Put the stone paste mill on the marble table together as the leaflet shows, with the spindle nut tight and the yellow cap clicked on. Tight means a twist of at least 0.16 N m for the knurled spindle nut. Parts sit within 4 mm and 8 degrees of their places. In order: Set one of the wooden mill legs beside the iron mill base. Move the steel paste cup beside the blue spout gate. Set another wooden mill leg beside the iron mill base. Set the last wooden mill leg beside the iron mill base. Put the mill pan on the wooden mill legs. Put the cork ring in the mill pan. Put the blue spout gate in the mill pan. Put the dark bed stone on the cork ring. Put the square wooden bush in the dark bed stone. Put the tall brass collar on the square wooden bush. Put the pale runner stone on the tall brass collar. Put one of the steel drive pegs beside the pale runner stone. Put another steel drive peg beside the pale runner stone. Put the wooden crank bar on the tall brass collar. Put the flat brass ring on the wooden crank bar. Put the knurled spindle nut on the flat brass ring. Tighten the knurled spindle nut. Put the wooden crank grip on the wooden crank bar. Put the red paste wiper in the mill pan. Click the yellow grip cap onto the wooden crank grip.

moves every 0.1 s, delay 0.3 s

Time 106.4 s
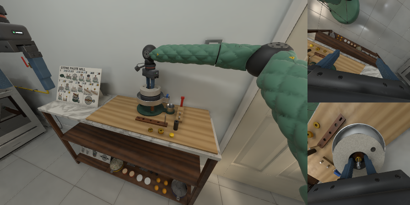C530 R494569412500600500433500574032e603513348 L419525311500600500400500506110e314517261

R500500498
R501501498
hold
hold
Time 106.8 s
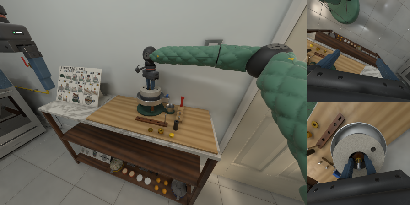C530 R494571412500600501433499575032e604514348 L419525311500600500400500506110e314517261

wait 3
R500501499499500500492
hold
R501501498
hold
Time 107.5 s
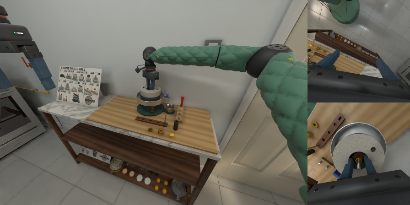C530 R494571413500600501433499574032e604514348 L419525311500600500400500506110e314517262

hold
R501492499
R501484499e492493500
R501474499501500500503e492489499
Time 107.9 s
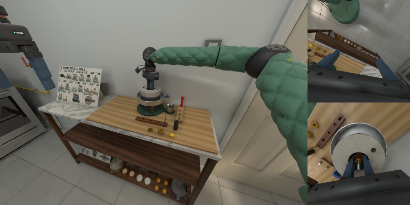C530 R494571412500600500433500574024e604515348 L419525311500600500400500506110e314517262

R501466499e493489498
R505467497500501500500e495490498
R510475493499502500500e500492497
R520484488500503500500
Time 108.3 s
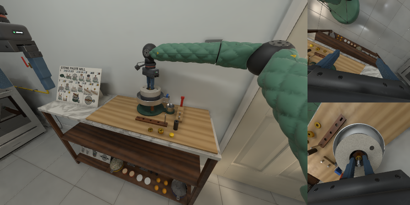C530 R494563412500600501433499575027e603509347 L419525311500600500400500506110e314517262

R531493483500505500500
R540504479500506500500
R542513476500506500500
R541518476499505500500e536510485
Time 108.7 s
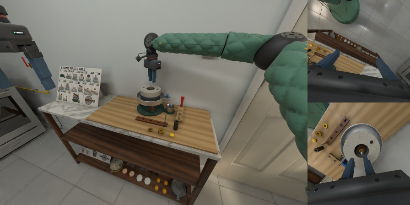C530 R500554409500600500436500577027e611506342 L419525311500600500400500506110e315517262

R541522477499505500503e536511484
R538525478500505500500
R537528479500505499500
R535530481499505500500
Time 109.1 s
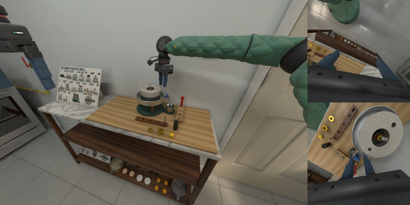C530 R515560401500600500442500582027e625508336 L419525311500600500400500506110e314517262

R533533482499505500500
R529536483499505500500e523518488
R523537486500504500500e517517491
R516531491e511516496
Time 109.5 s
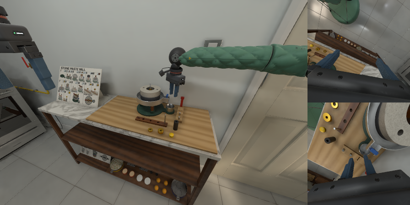C530 R533574391500600500450500586030e644517327 L419525312500600500400500506110e314517262

R509522495500501500500
R503510497
R501504498
hold
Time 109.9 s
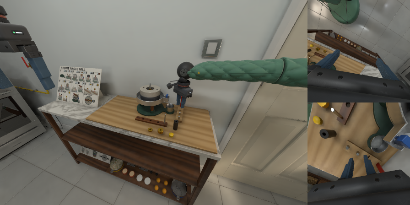C530 R542589387500600500454500589030e650522323 L419525312500600500400500506110e314517262

hold
R502503500500501500500
R502509500
R501516499
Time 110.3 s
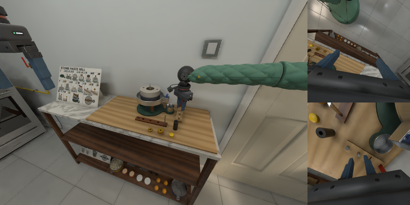C530 R542591386500600500454501589030e651523323 L419525312500600500400500506110e314518262

R501519499
R501517499
R501512499
R500505499
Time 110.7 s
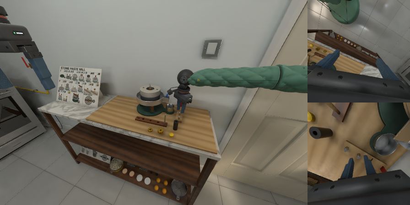C530 R542597386500600499455501589030e651525324 L419525312500600500400500506110e314517262

hold
hold
R501499499501500500470
hold
